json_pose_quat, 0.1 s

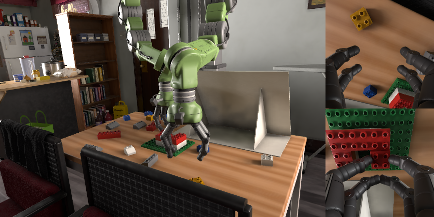R 240 76 55, 0 -1 -100, -2 -100 1, 24, tips 18 -19 145, 18 22 146, -18 5 140, -18 -5 140. L 412 257 69, 0 0 -100, 35 -94 0, 67, tips 18 42 147, 18 -42 147, -18 -41 147, -18 42 147. Base. Camera 923 578 358, -77 -59 -25, -60 80 -6
{"right": {"position": [0.240, 0.076, 0.055], "rotation": [0.003, 1.000, -0.010, -0.001], "gripper": 0.024, "thumb": [0.018, -0.019, 0.145], "index": [0.018, 0.022, 0.146], "middle": [-0.018, 0.005, 0.140], "ring": [-0.018, -0.005, 0.140]}, "left": {"position": [0.412, 0.257, 0.069], "rotation": [0.001, 0.984, 0.176, 0.000], "gripper": 0.067, "thumb": [0.018, 0.042, 0.147], "index": [0.018, -0.042, 0.147], "middle": [-0.018, -0.041, 0.147], "ring": [-0.018, 0.042, 0.147]}, "base": [0.000, 0.000, 0.000]}

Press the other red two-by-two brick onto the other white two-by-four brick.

{"right": {"position": [0.240, 0.075, 0.049], "rotation": [0.003, 1.000, -0.010, 0.000], "gripper": 0.010, "thumb": [0.018, 0.013, 0.128], "index": [0.018, -0.024, 0.119], "middle": [-0.018, -0.021, 0.123], "ring": [-0.018, 0.021, 0.124]}, "left": {"gripper": 0.068, "ring": [-0.018, 0.041, 0.147]}}
